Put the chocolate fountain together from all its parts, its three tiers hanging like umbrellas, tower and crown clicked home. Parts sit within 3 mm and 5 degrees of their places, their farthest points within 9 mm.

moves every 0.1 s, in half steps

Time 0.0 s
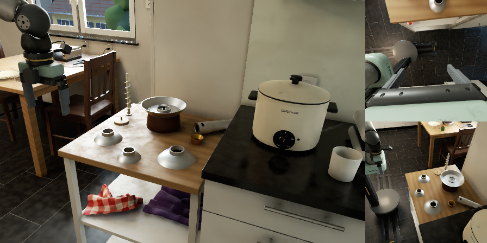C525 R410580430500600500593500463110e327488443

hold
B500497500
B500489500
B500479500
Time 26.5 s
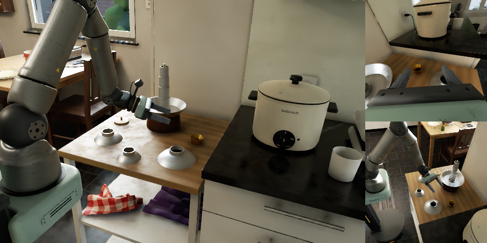C525 R492614499592539499499500400082e426509466

R527512420503554530500
R523526431504548526500e531500481
R517546446504538519500
R513564464503524513500
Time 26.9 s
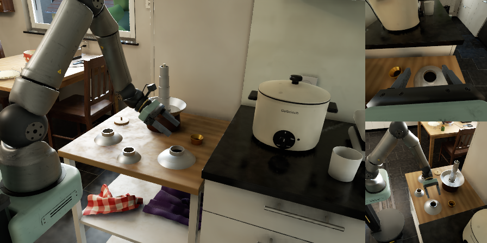C525 R496621485580554472467500406082e432508462

R507570481502514507500
R502558490
R500538498
R500516500
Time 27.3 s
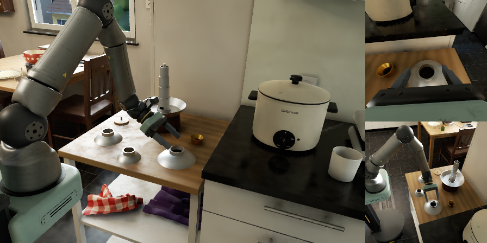C525 R497632484577556469463500407082e437516469

hold
hold
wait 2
R502506499
R507514498
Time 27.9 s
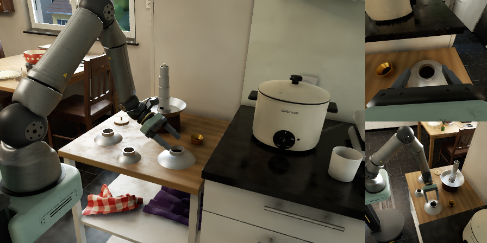C525 R497633483577556470463500407082e438516469

R512524495
R514530495
R511528497
R505520497
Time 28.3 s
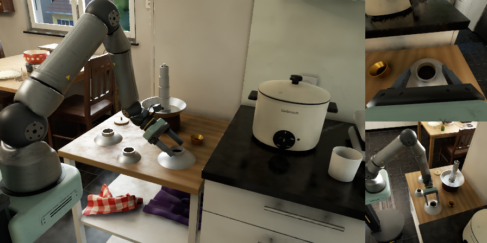C525 R500639482577556469463500407082e441521472

R502510499
hold
R500500500
R500498500500500500460
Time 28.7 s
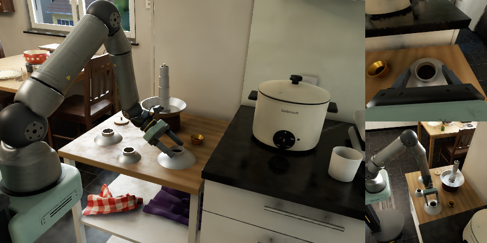C525 R500640482577556470463500407082e441522473

R500500500500500500460
R500500500500500500460
hold
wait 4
R500488500
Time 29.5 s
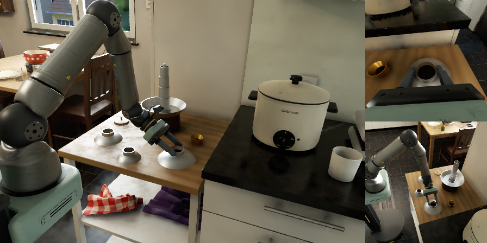C525 R500639482577556470463500407056e441522473

R500472500
R500444502
R499420506
R496398516500494500500
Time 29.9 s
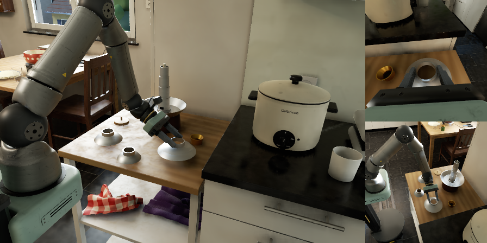C525 R500628483577556470464500407056e437514466

R493388531500488500500
R489388547500484500500
R488392559500480500500
R488394565500476500500
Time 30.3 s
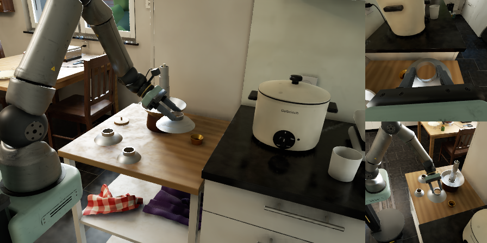C525 R498604492580556479475500403056e426501453

R486396565500474498500
R486396567500476498500
R486396569500476500500
R485398570500476500500
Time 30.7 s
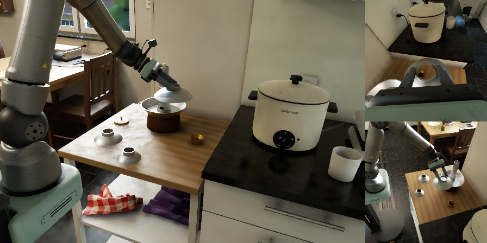C525 R494581507583556495494500400056e418494443

R484402574500476498500
R481414586500478498500
R477432597500482500500
R474458609500486500500
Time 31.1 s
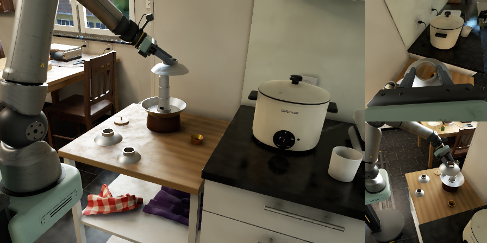C525 R490562526582556508510500400056e416494442

R472482615500490498500
R475500605
R479510587
R485510560
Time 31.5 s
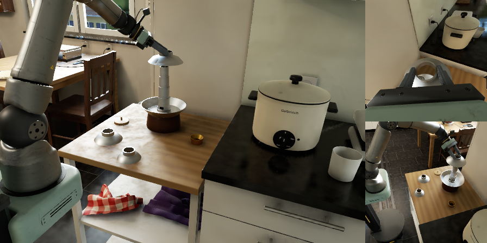C525 R485561548582556511514500401056e420501457

R490508535500498500500
R494502515
hold
hold
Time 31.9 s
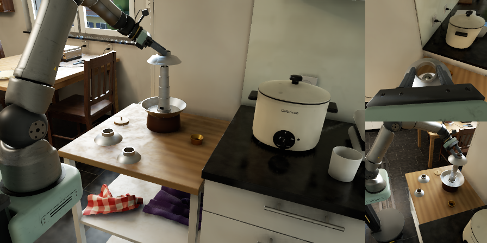C525 R483562553582556512515500401056e420503460

hold
hold
R500512500
R500524498
R500542500
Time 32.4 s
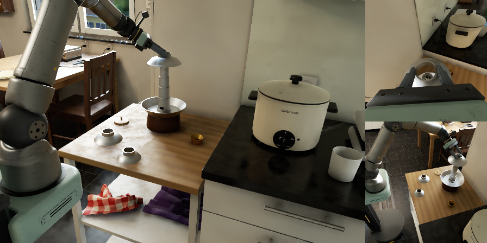C525 R483564553582556512515500401056e421504461

R500558500
R500574500
R500582498
R500582500e516524527
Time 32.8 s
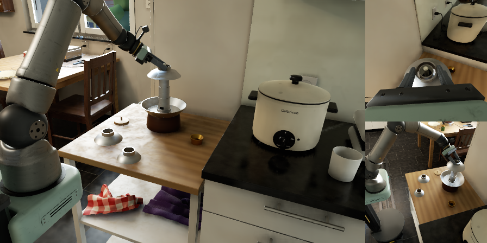C525 R483579553582556512515500401056e422507466

R500578500
R500566500
R498548500
R500534500
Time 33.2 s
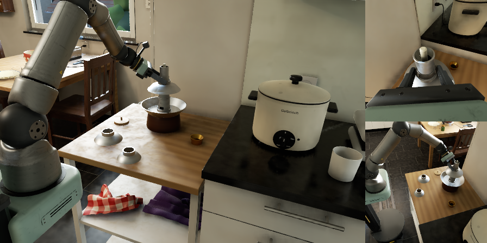C525 R483594553582556512515500401056e424512471

R500528500
R500534500
R500540500
R500542500
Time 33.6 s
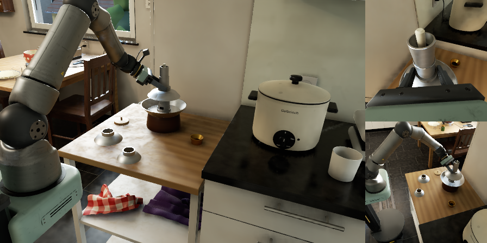C525 R483602553582556512515500401056e425515474

R500542500
R500532500
R500518500
R500508500
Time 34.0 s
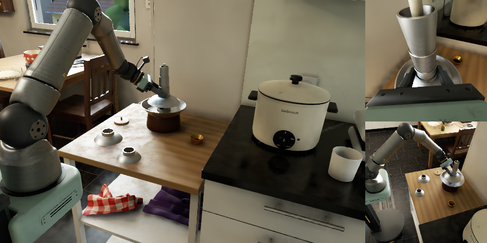C525 R483608553582555512515500401056e426518477

hold
hold
R500502500
R500500500500500502526
hold
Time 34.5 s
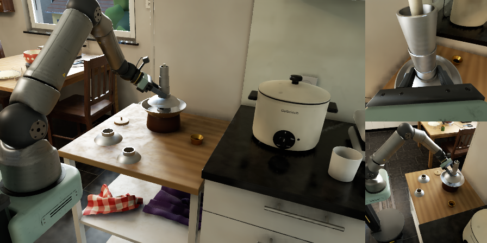C525 R483608553583555512514500401060e426518477

hold
hold
hold
hold
R490494498
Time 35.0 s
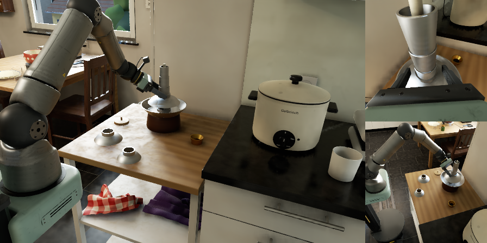C525 R483608553582556512514500401082e426518477

R478486497
R460474495
R445466491500500500496
R430470483
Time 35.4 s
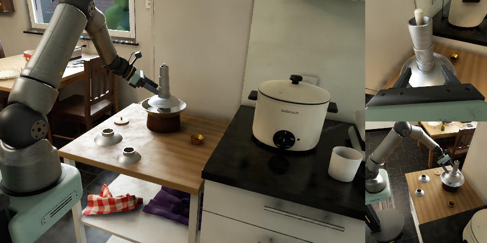C525 R473602551582556512515500401078e422514474

R424488473500500502500
R423514461499500504500
R423538451499500504500
R422556446499500506500
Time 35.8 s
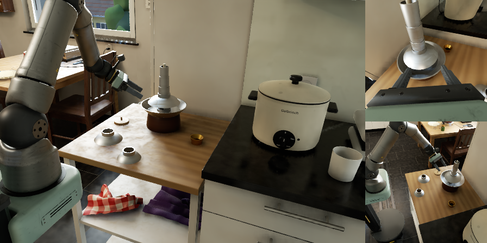C525 R456607542581558512515500401078e416510471

R423560442499502506500
R422562440499502506500
R421562442499500506500
R423562442499500506500
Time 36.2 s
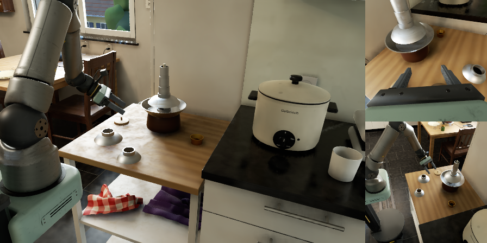C525 R439621529578561512515500401078e410510473

R425560445499500506500
R432554451499500506500
R444542458
R464530471499502504500
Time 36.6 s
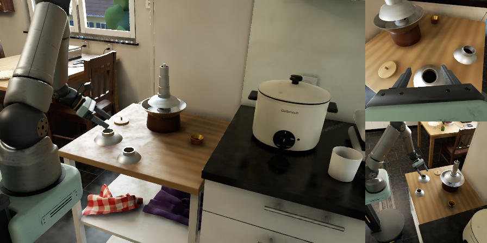C525 R425631519576563512515500401078e404513477

R477518484
R490508491
R497502497
hold
hold
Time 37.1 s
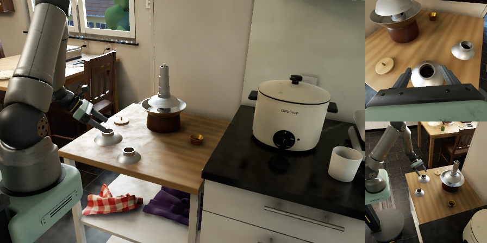C525 R423633517576564511514500401078e403514478

R504508501
R508518502
R510526502
R512530503
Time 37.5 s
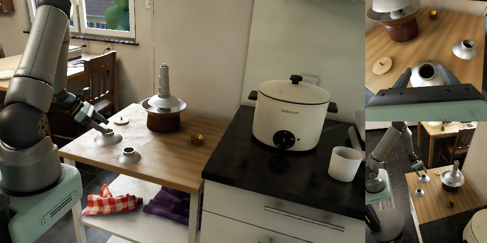C525 R425636518576564511514500401078e404517480

R510528500
R506520499
R502510500
hold
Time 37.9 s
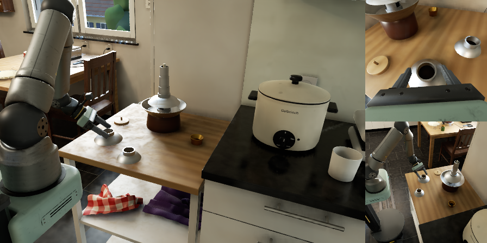C525 R426641518576564511514500401078e404520483

hold
R500500500500500500460
R500500500500500500460
R500500500500500500473
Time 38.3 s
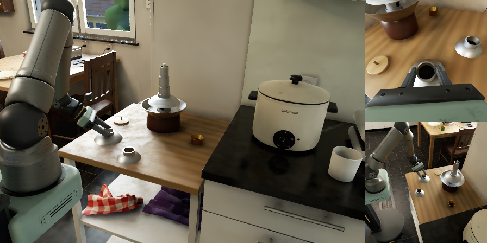C525 R426641518576564511514500401050e404520483

hold
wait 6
R500488500
R500472500
R500446500
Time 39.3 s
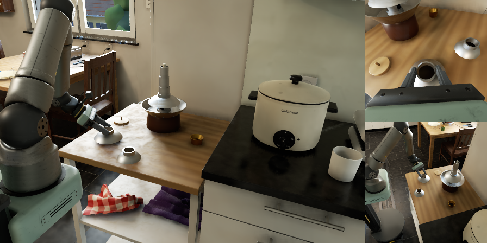C525 R426638518576564511514500401050e404518481

R503424503
R513404507
R525392514
R538390523
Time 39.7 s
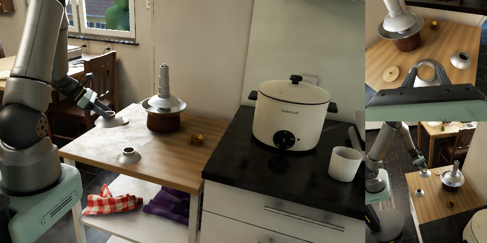C525 R429618520576565511514500401050e406505467

R547394528
R552396531
R554396533
R554398533
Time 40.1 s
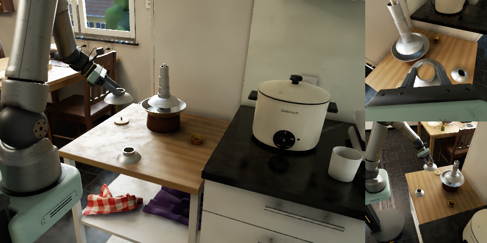C525 R440595526575565511514500401050e408497453

R554400533
R556400534
R559402537
R568414541
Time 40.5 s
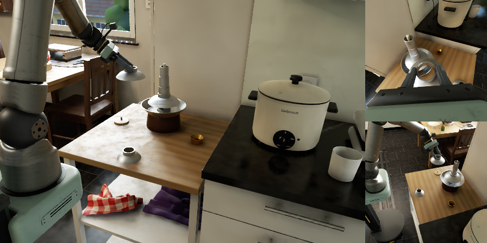C525 R452573534576565511514500401050e410495447

R577428547
R590452555
R593474557
R588496554
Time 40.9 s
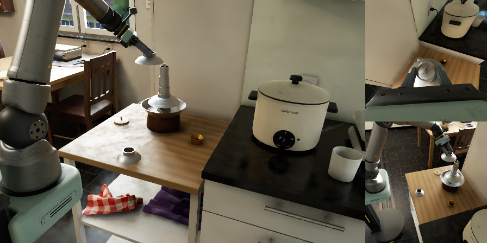C525 R471561545575565510514500401050e416498453

R574508544
R550510533
R530508520
R512504509
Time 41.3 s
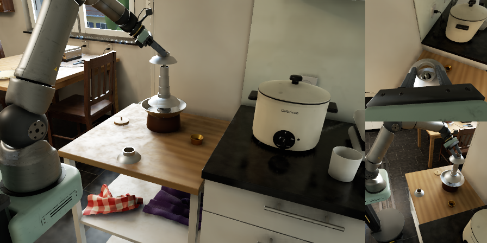C525 R483563553576564511514500401050e422504460

R503502503
hold
hold
R498512500
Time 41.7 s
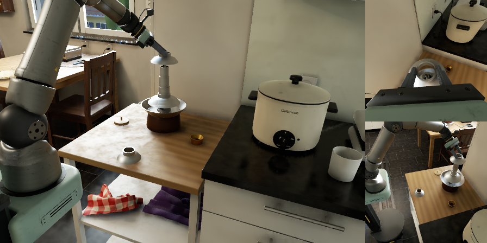C525 R484563553576564511514500401050e422504460

R498526500
R498548500
R500566500
R500572500
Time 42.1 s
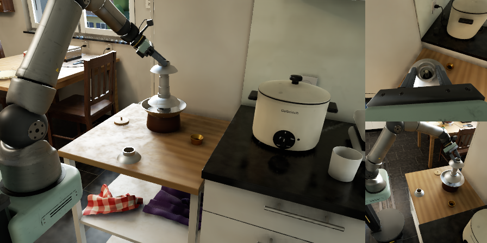C525 R483575553576564511514500401050e423505463

R500568500
R498550500
R500536500
R500532500
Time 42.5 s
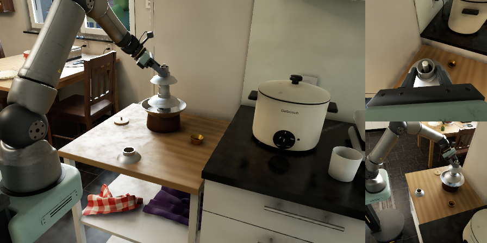C525 R483585553576564511514500401050e424508466

R500538500
R500544500
R500544498
R498532500
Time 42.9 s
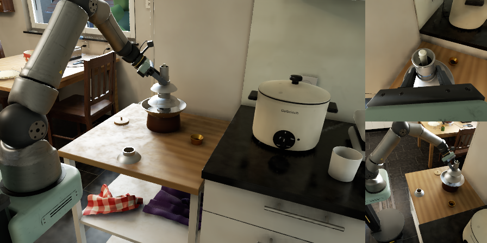C525 R483595553576564511514500401050e425511469

R498520501
R500510500
hold
hold
R500502500500500500528
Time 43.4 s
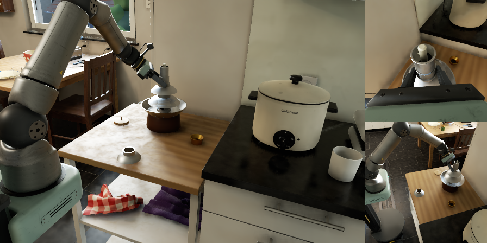C525 R483596553576564511514500401050e425512470

hold
hold
hold
hold
hold
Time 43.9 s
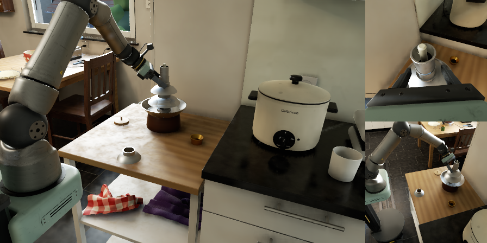C525 R483597553576564511514500401078e425512470

R490492498
R478482497
R460466495
R447458489500502502495
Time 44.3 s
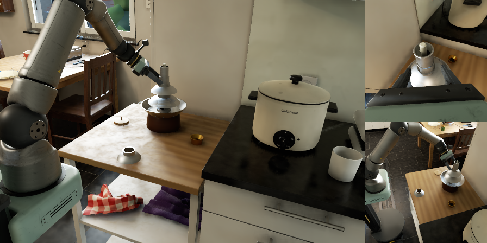C525 R477591552576564511514500401078e423509468

R446466477500508502500
R454488462500516502500
R465518442499530504500
R474542422499542506500
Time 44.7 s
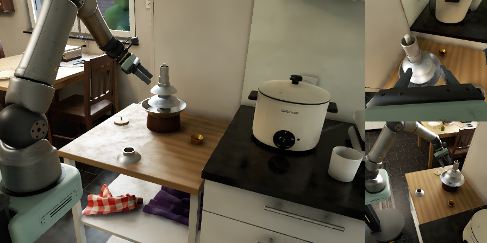C525 R468590544575566501501500400073e419506465

R479562409501550506500
R479572398501554506500
R478574396500556508500
R476574395502558509500
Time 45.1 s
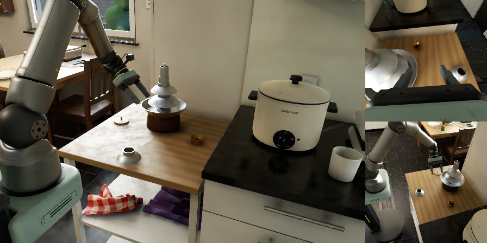C525 R463607520565570470458500409073e419508467

R475574397504558507500
R475574399504556507500
R475574399504556507500
R474570403505556505500
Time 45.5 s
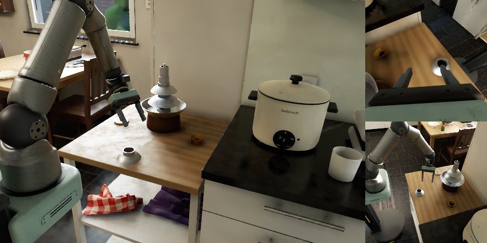C525 R457623497543574449424500435073e423510469

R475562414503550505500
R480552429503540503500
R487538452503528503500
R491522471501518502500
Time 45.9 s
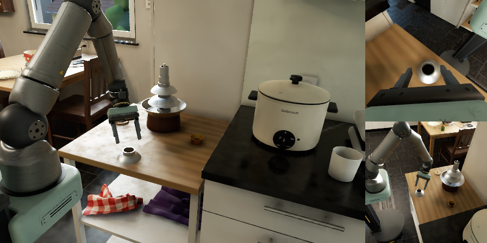C525 R453632484528576442410500457073e428512470

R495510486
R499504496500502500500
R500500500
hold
